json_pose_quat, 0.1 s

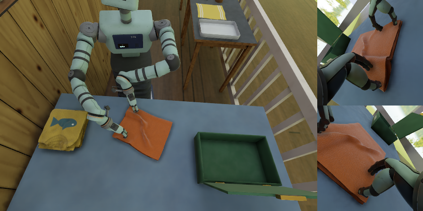R 682 -86 828, 0 0 -100, 52 86 0, 49, tips 13 9 105, 18 70 105, 4 70 105. L 518 -7 830, 0 1 -100, -90 -44 0, 42, tips 13 -12 105, 18 -66 106, 3 -67 105. Base. Camera 1048 45 1697, -52 11 -85, 13 99 5
{"right": {"position": [0.682, -0.086, 0.828], "rotation": [0.002, -0.268, -0.963, 0.002], "gripper": 0.049, "thumb": [0.013, 0.009, 0.105], "index": [0.018, 0.070, 0.105], "middle": [0.004, 0.070, 0.105]}, "left": {"position": [0.518, -0.007, 0.830], "rotation": [0.002, -0.850, 0.528, 0.002], "gripper": 0.042, "thumb": [0.013, -0.012, 0.105], "index": [0.018, -0.066, 0.106], "middle": [0.003, -0.067, 0.105]}, "base": [0.000, 0.000, 0.000]}

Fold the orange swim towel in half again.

{"right": {"position": [0.682, -0.085, 0.824], "rotation": [0.001, -0.268, -0.963, 0.001], "gripper": 0.048, "thumb": [0.013, 0.009, 0.104]}, "left": {"position": [0.518, -0.007, 0.824], "rotation": [0.002, -0.849, 0.528, 0.001], "thumb": [0.013, -0.011, 0.105]}}
